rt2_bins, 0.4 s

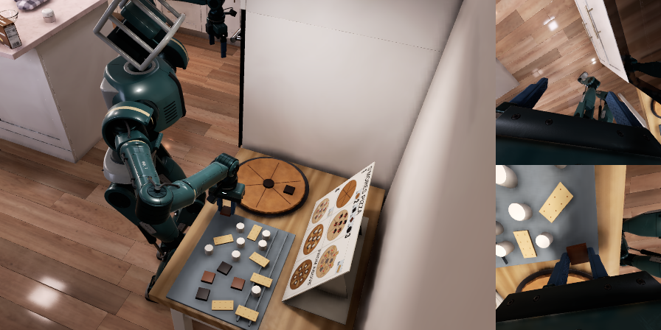R 342 -262 59, -1 0 -100, -98 22 1, 34. L 220 443 265, 1 0 -100, 52 -85 0, 110. Base. Camera 459 -1181 1176, -4 71 -70, 100 8 3

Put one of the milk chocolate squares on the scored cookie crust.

0 181 188 132 128 128 193 178 128 128 128 128 128 128 0 128 128 128
